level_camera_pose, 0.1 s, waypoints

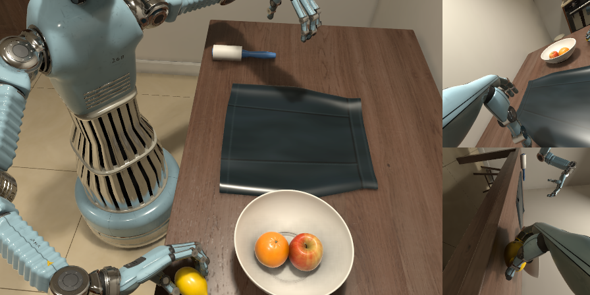R -73 795 276, 62 67 -41, 59 -5 80, 62, tips 16 48 128, 25 126 127, 6 127 127, -11 123 122, -28 126 106. L 180 565 893, 0 100 0, -64 0 77, 108, tips 16 -23 126, 25 -155 127, 7 -155 127, -11 -156 122, -28 -156 103. Camera 824, 0 77 63, 100 0 0
R482699319562567459559495580062t500500500i500500500m500500500r500500500l500500500 L545641473500600500436500577108t500500500i500500500m500500500r500500500l500500500

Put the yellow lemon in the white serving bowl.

R482699319562566459559495581047t500504500i500496500m500497500r500498500l500497500
